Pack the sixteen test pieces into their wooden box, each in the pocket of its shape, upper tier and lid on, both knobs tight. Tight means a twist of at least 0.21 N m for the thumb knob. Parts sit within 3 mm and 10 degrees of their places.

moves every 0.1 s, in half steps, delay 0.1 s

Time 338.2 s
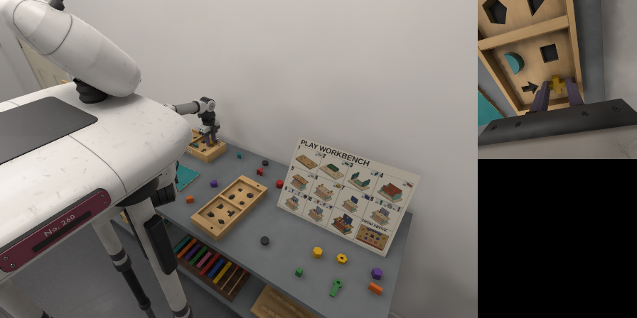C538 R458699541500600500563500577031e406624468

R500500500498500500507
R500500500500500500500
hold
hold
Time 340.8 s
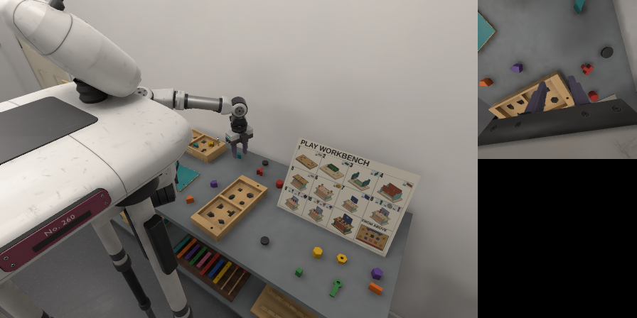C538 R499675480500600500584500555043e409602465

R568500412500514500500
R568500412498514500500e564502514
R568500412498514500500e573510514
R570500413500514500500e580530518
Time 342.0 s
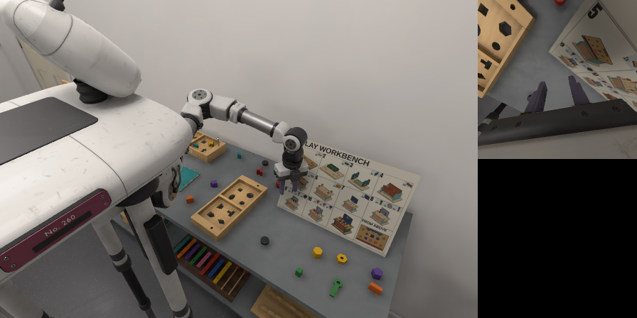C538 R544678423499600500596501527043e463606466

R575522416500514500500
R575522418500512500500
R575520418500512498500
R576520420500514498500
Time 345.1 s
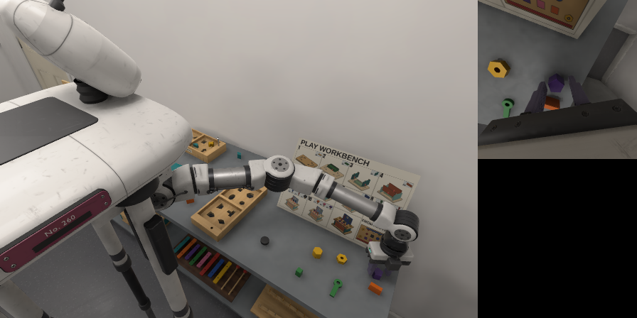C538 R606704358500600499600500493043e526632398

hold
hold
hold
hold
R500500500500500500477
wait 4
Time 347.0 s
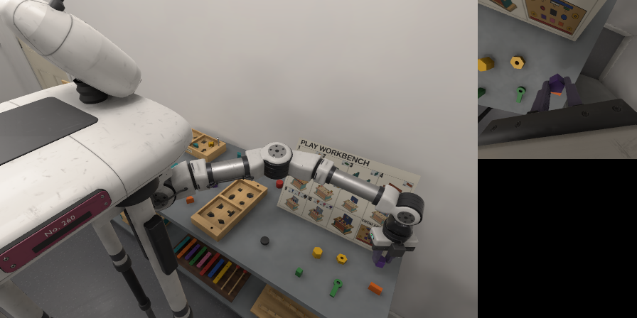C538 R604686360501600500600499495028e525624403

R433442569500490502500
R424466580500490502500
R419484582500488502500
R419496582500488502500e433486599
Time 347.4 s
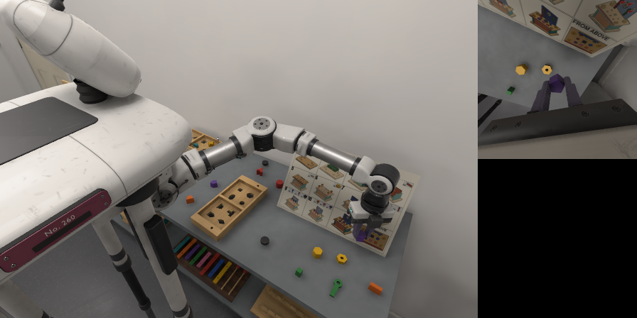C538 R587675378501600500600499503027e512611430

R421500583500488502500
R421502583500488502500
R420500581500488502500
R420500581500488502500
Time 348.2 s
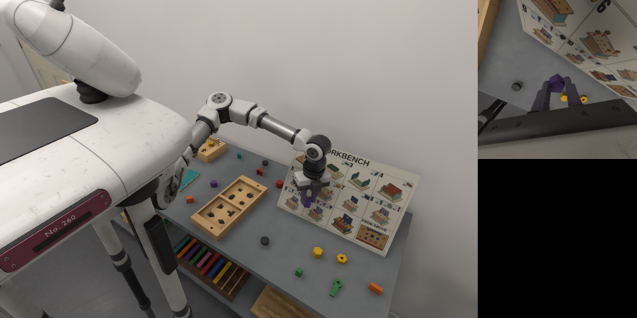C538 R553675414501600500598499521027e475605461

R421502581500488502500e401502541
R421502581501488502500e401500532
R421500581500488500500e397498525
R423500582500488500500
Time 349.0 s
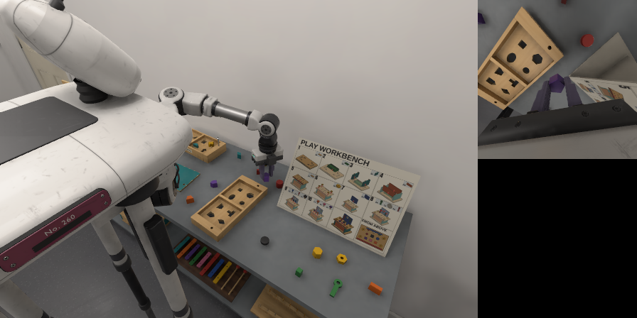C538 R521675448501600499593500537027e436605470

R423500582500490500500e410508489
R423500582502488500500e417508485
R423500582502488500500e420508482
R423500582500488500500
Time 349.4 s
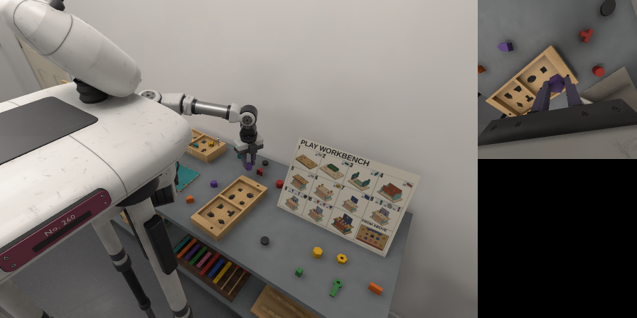C538 R504675466501600500589499545027e416606468

R423500582500488500500
R423500582500488502500
R423500582500488502500
R423504582502488500500
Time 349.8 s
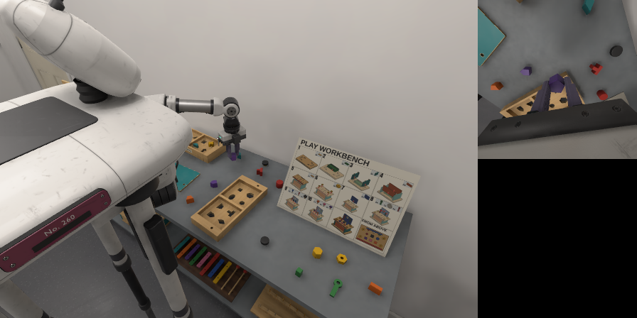C538 R487675484500600499585500553027e401608463

R421508581502488500500
R421512581500488500500
R423516583500488500500
R423518583502488500500
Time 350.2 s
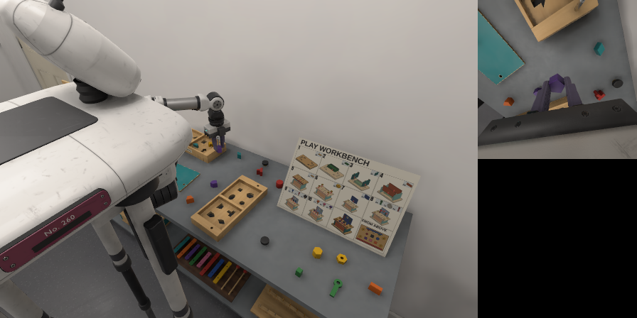C538 R470677502501600499580500560027e391610459

R423520582502488500500e485524496
R423522582502488500500e488530499
R423522583502490500500e494524500
R421520583502490500500
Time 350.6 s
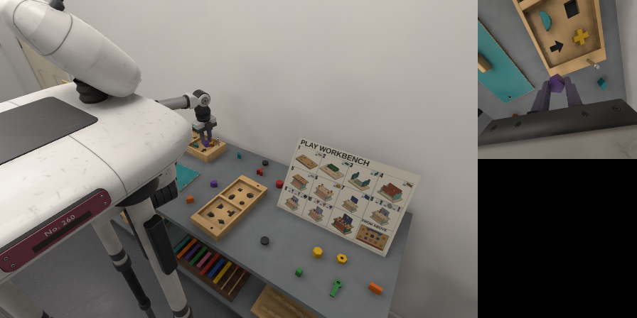C538 R454681520501600499574500567027e388615458

R423520582502488500500
R423520582502488500500
R426520580501488502500
R434516574501490502500
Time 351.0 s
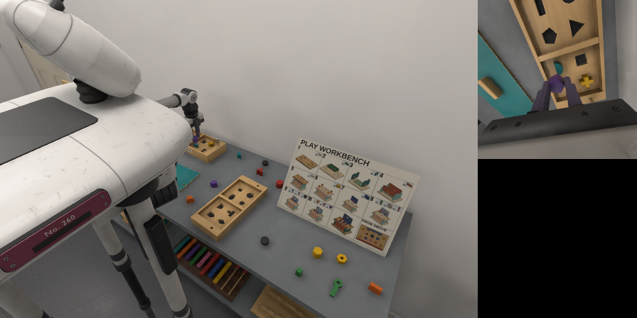C538 R436686538501600500568500573027e389620460

R445514562502492500500
R460510543502494500500
R477506527502496500500
R490502514
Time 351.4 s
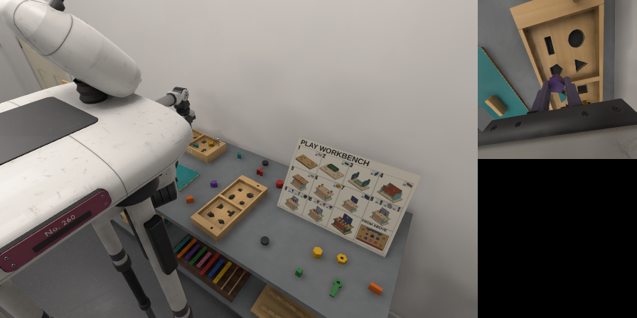C538 R425688549501600500564500577027e395624463

hold
R500500502
hold
hold
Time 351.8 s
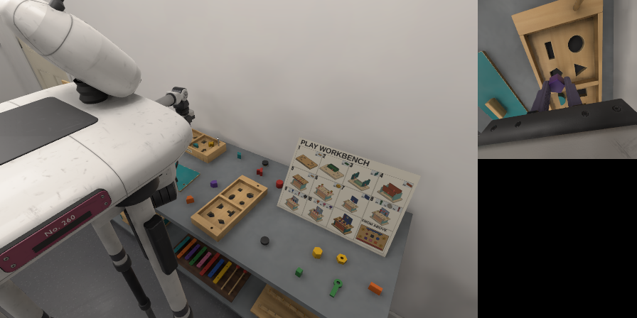C538 R425689550501600500564499577027e396624464

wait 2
R500506500
R500512500
R500520500500498500500
R498526500
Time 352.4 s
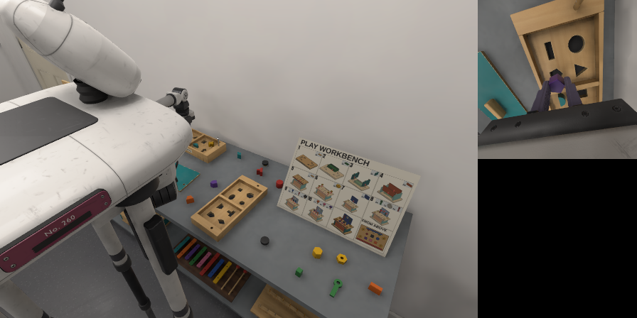C538 R425690550501600500564499577027e396626464

R498530500
R500530500
R502526500
R500520500
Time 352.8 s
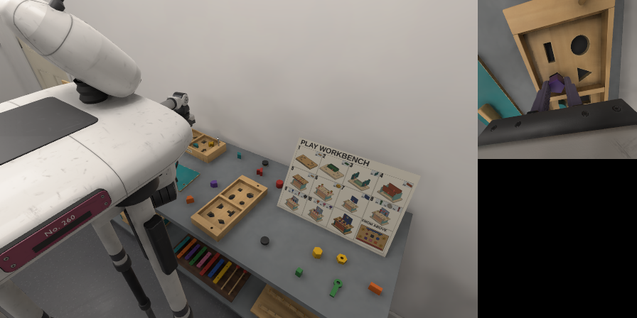C538 R424696550501600500563499578027e396628464

R500514500
hold
hold
R500502500500500500514
R500502500500500500507
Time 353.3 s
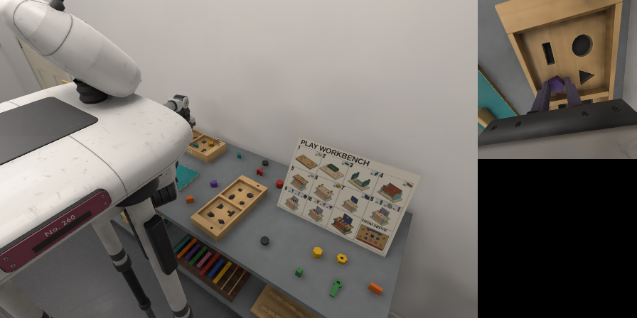C538 R424699550500600500563499578027e397629464

hold
hold
R500500500
hold
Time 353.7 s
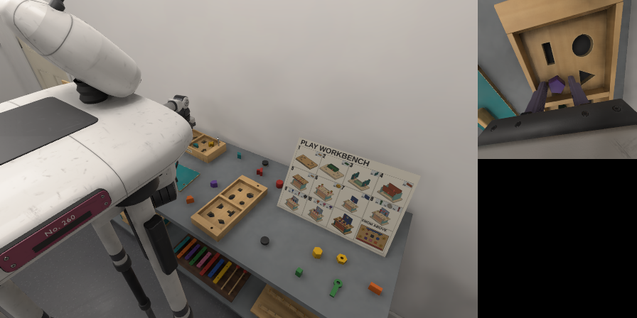C538 R424699550500600500563500578035e397630464

hold
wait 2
R500488500
R502474500
R505452495500502500500
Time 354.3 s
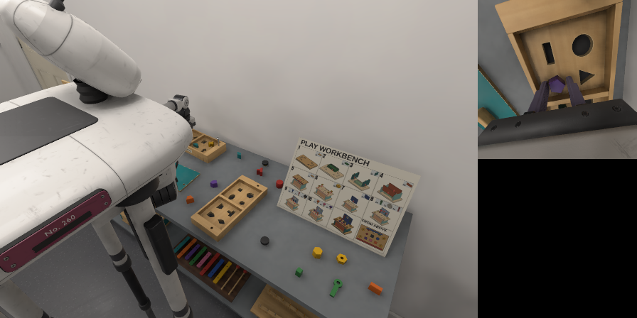C538 R424698550500600500563500578034e396629464

R509436488498506500500
R524440471500514500500
R543458451500522500491
R559478430498528500500
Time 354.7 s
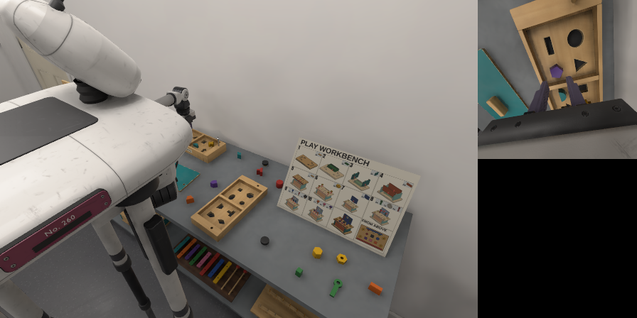C538 R427686547500600500567499574034e394622463

R570492419498534500500
R574500414498538500500
R576500412498540500500
R577500410499540498500
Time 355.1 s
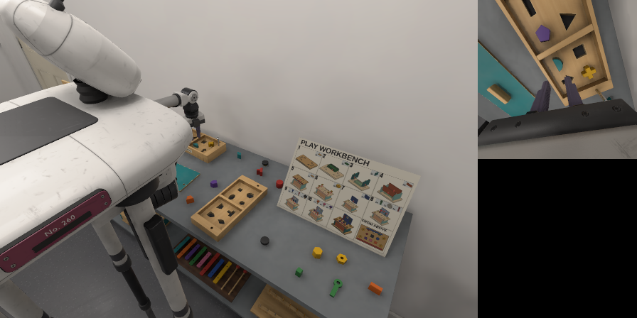C538 R441684531500600500583500556025e387618458

R577500410499540498500e491498494
R576500412498538500500e500500500
R576502412498538500500e509500506
R576502412498540500500
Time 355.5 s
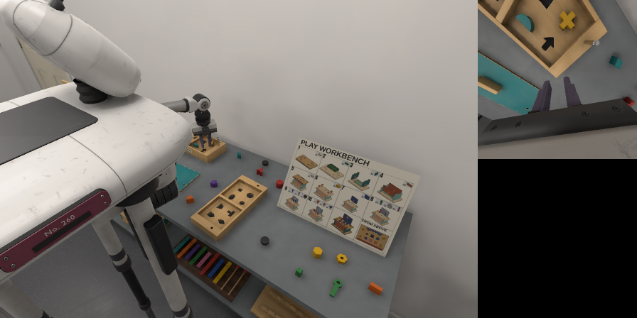C538 R457683512500600500596500529025e386616457

R576500412500540500500
R576500412500538498500
R576500414499538498500
R574500414498538500500
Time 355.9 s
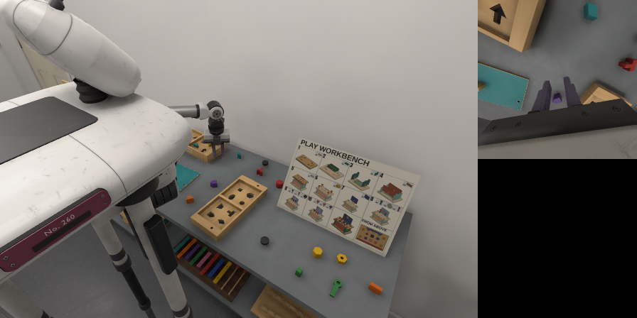C538 R476684490500600501600500496025e392615460

R574500414498538500500
R574500412498538500500
R576498412500540500500
R576498414500540500500e573504529
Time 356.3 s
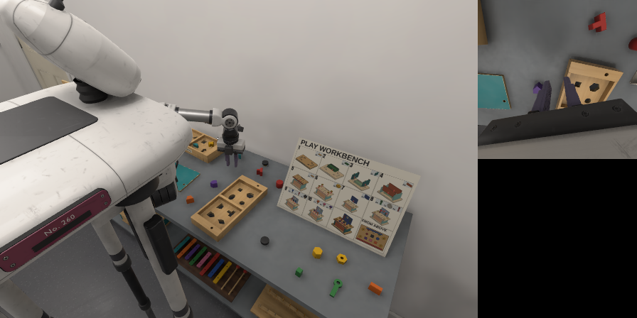C538 R490684473500600500596500471025e400614465

R574500414498538500500e576512528
R574502414498538500500e587508524
R573500416500538500500
R573500416500538500500
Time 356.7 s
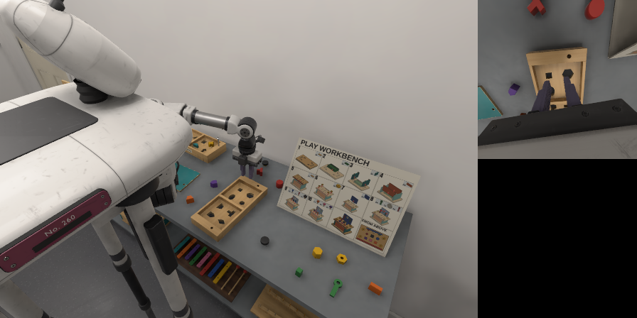C538 R509684452500600500581500441025e423615472

R574500414499538498500
R574500414499538498500
R576500414500538500500
R576500414500538500500
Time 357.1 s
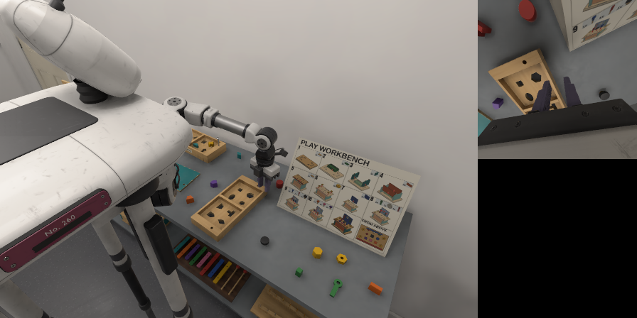C538 R525684433500600500561500421025e447615472

R573500416500540500500
R573500416500540498500
R576500414499538498500
R576500414498538500500
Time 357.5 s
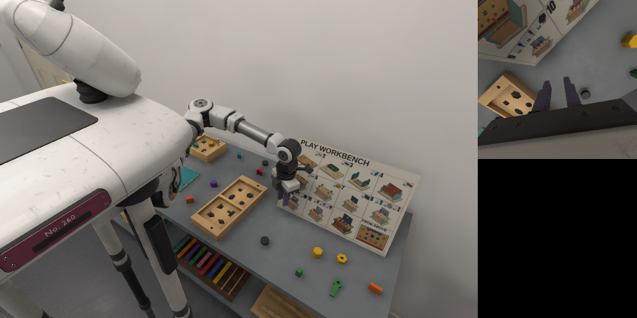C538 R539684416500600500538500408025e465616468

R576502414500538500500
R576502414500538498500
R574500414500538498500
R576500414500538498500
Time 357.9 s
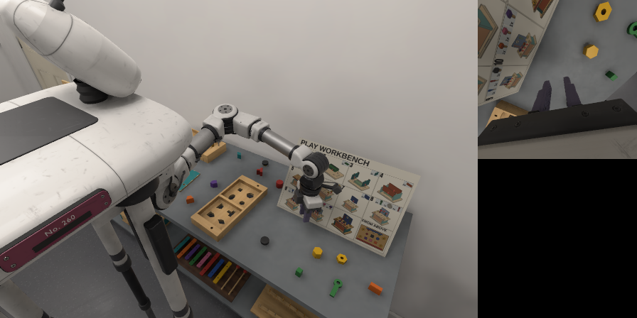C538 R557684395500600500506500400025e493618453

R576500414499538498500
R576500414499540498500
R575500416500540498500
R576500414500538498500
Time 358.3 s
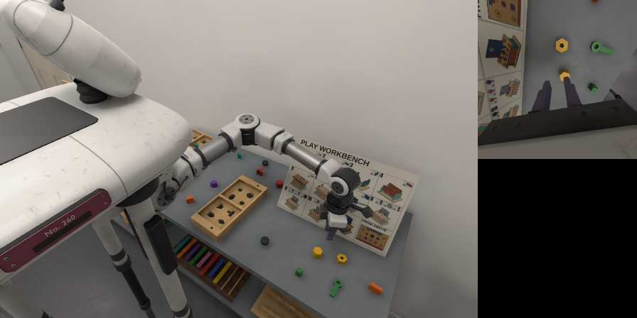C538 R574684376500600500477500403025e510620436

R578502415500538498500
R575506416500538498500
R572516419499536498500
R563536431499532498500
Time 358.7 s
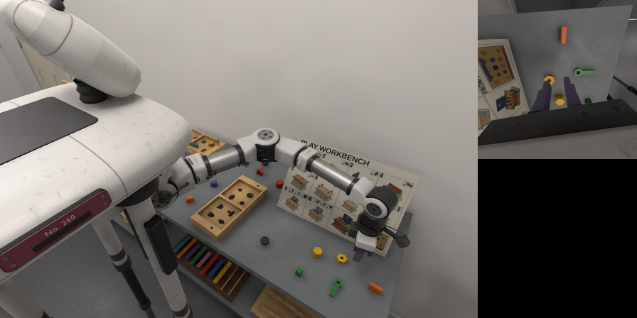C538 R588684359499600500453500412025e520622419

R551554445500526498500
R536562466500516498500
R521564483500508498500
R510554494
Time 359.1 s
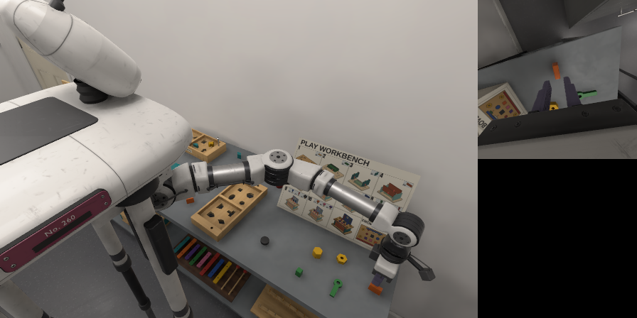C538 R598694346499600500437499422025e526629400

R502540499
R500522502
R500510502
hold
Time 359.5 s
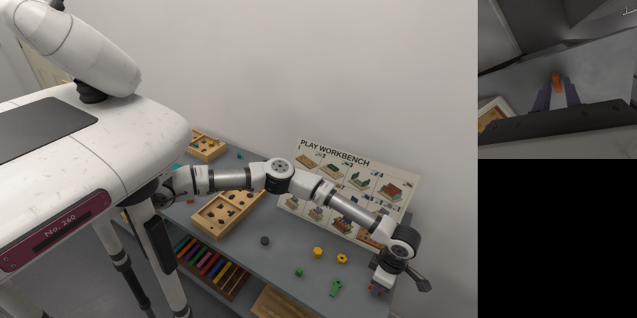C538 R599704346500600500436500423025e526634398

R500502500
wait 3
R500500500500500500481
hold
hold
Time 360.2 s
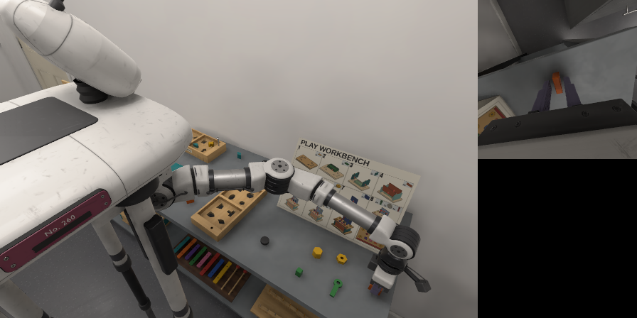C538 R599704346500600500436500423025e526634398

hold
hold
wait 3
R500494500
R500486500
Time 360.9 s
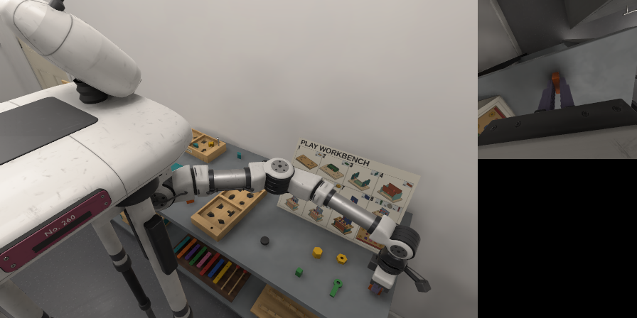C538 R599704346500600500436500423011e526634398

R500468500
R500452500
R502444500
R500446500
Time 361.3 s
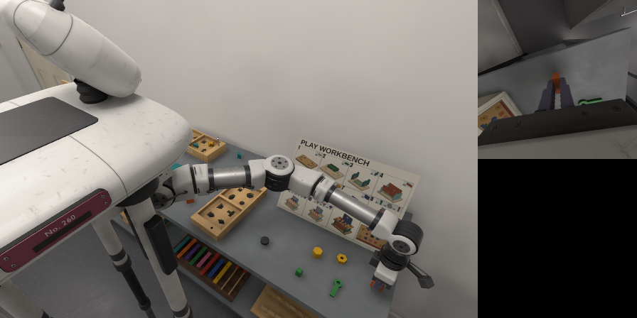C538 R599697346500600500436500423011e526631398

R500454500
R500466500
R501480502
R502492500
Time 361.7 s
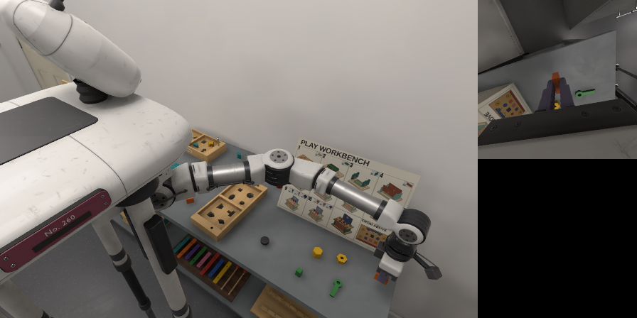C538 R599688346500600500436500423011e526626399

R500498500
hold
hold
hold
B499502502
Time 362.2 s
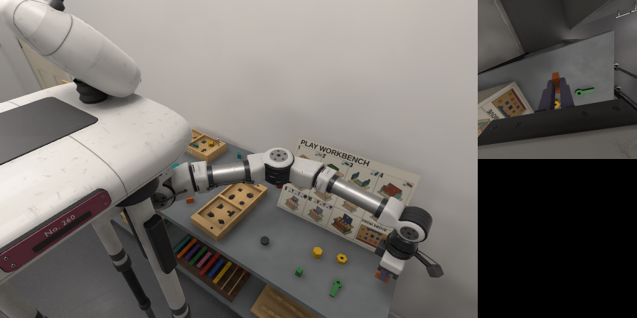C538 R599686346500600500436500423011e526625399

B499507507
B498514513
B497522520
B496529526
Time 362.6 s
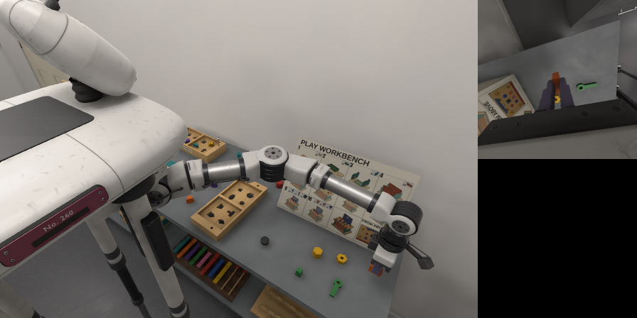C538 R595687353500600500438500421011e522626402

B495534531
B495537534
B494538536
B494538537
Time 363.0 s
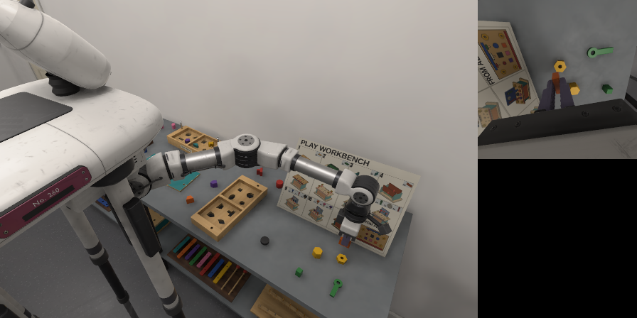C538 R577686382500600500447500415011e496626424

B494537535
B495534532
B496530528
B497524523
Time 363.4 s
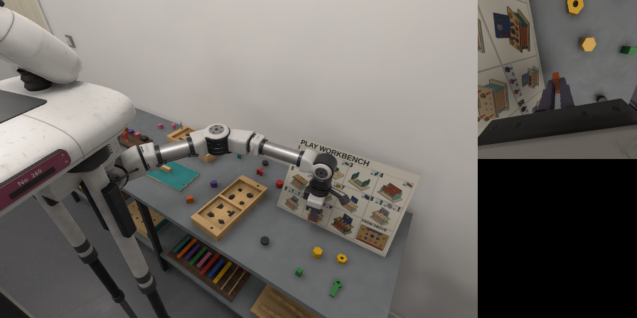C538 R559686404500600500455500411011e478626437

B497518517
B498510510
hold
hold
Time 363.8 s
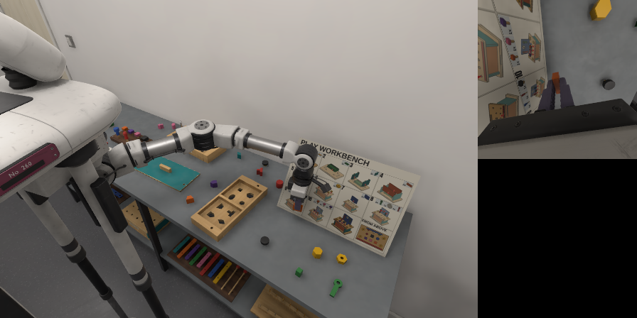C538 R550686414500600500459500409011e465626445

B500500500
hold
hold
hold
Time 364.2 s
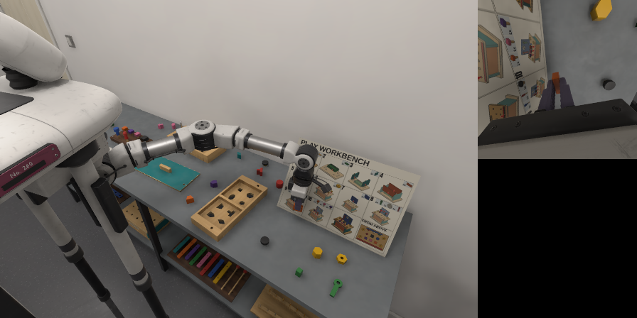C538 R550686414500600500459500409011e465626445

hold
R495488505
R489474512
R472462530500502500500
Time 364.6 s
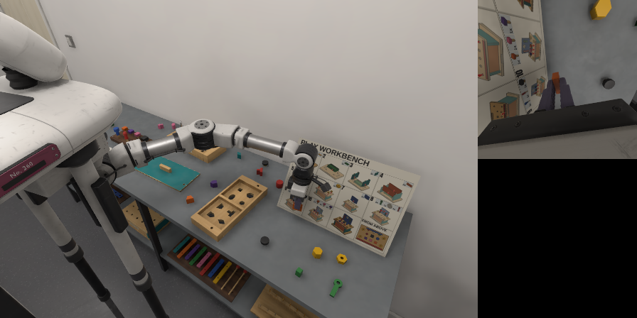C538 R550685414500600500459500409011e465625445

R453458548
R436470566500504502500
R426488578500504502500
R421500583498504501500
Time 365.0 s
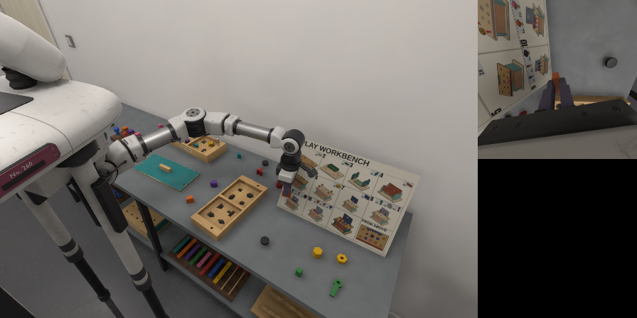C538 R537678428501600500457501410011e453619463

R419502582498504501500
R417504582500504502500
R417506584500504502500
R419506584500506502500
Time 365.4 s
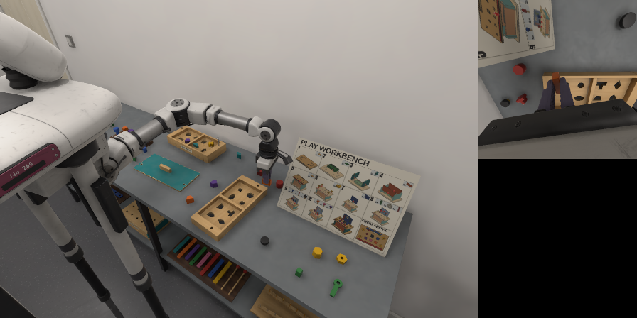C538 R521678444501600500454500411011e440619476

R420506585
R419508582500504500500
R419508582500504500500
R421506583500504502500
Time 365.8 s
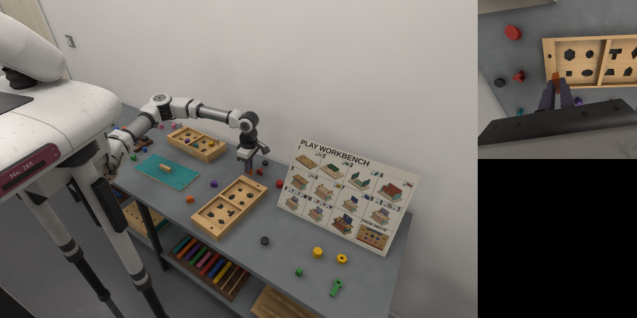C538 R502680465501600500451500413011e414619491

R421506583500504502500
R419506582500506500500
R419506584e411512516
R420508585500504500500
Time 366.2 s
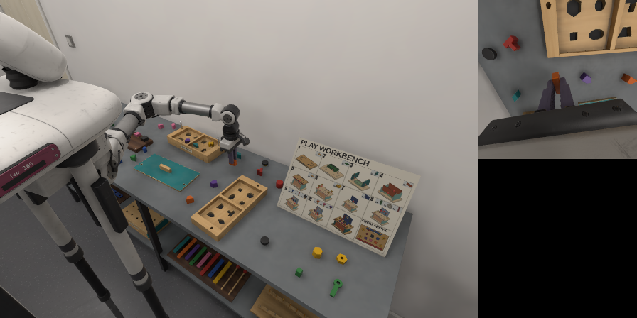C538 R487681481501600500448500415011e399619495

R421508583500504502500
R421506583500504502500
R421506583502504500500
R421508583502504500500
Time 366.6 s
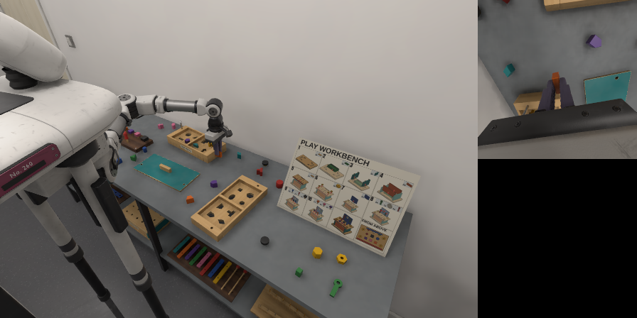C538 R469683499500600500446500416011e381621496

R421506583500504500500
R421506583500504500500
R421508583500506500500
R420508585
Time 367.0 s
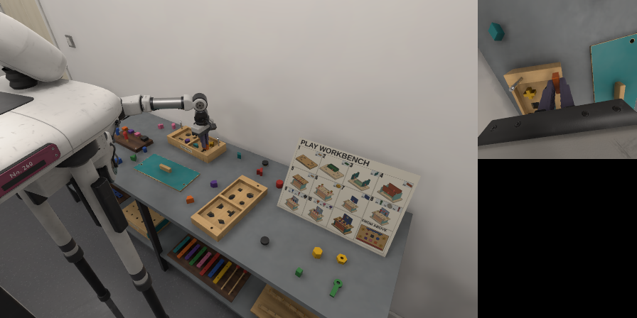C538 R450684520500600500442500419011e363622494

R420508585502504500500
R420506585502504500500
R421506583502504500500
R421506583500504500500
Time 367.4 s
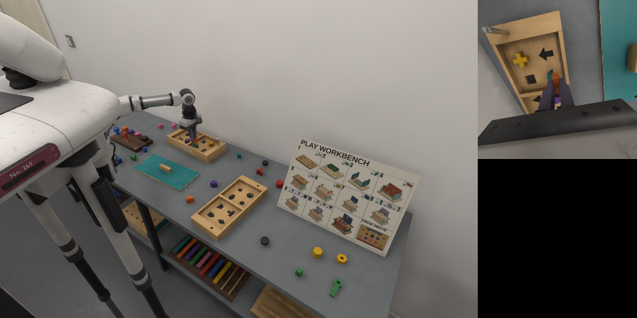C538 R434686536500600500440500420011e356623492

R423506583500504500500
R429506575502504500500
R440506563502504500500
R457504547
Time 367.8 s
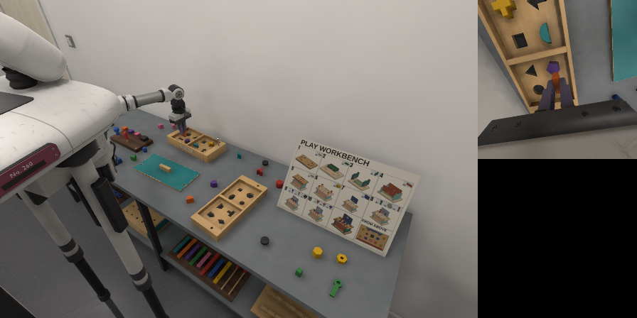C538 R418687553500600500437500422011e352625491

R474502528
R486502513
R495500505
hold
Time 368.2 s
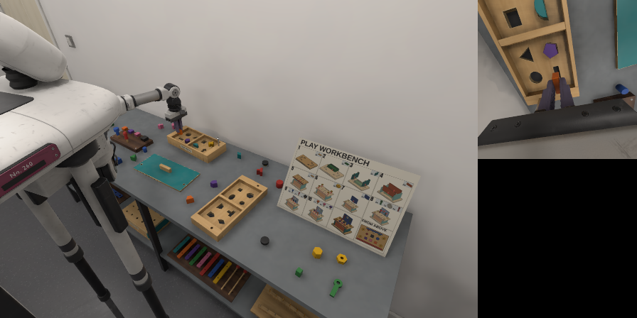C538 R413687559500600500437500422011e352626491

hold
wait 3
R502506499
R502514499
R502524499
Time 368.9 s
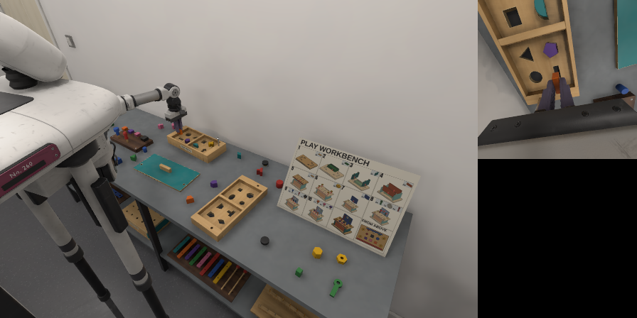C538 R413688559500600500437500422011e352626491

R502530500502502500500
R500534500
R500534500
R500528498
